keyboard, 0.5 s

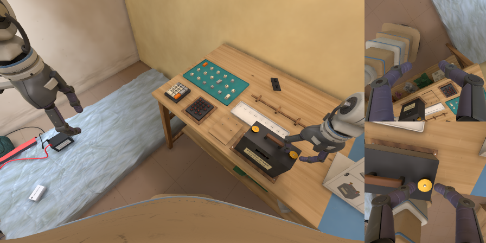R 376 492 187, 0 100 0, 79 0 -61, 31, tips 0 -24 146, 0 23 147. L -261 321 214, 0 100 0, -26 0 97, 47, tips 0 32 146, 0 -32 147. Base. Head 0 57. Camera 645, 0 84 54, 100 0 0

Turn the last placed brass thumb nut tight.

R> f5 w1 q61 L> x1
